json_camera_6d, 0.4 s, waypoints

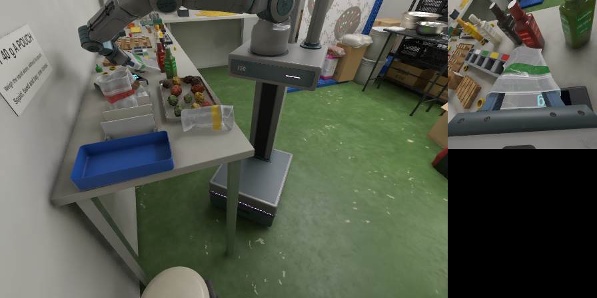R -435 -414 956, 21 -6 98, 71 70 -10, 62. Base. Camera 1236, 0 -75 -66
{"arm": {"position": [-0.435, -0.414, 0.956], "rotation": [0.675, -0.713, -0.190, 0.708, 0.699, -0.103], "gripper": 0.062}, "base": [0.000, 0.000, 0.000]}

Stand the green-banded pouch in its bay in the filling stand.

{"arm": {"position": [-0.427, -0.423, 0.952], "rotation": [0.675, -0.713, -0.191, 0.708, 0.698, -0.104], "gripper": 0.064}, "base": [0.000, 0.000, 0.000]}
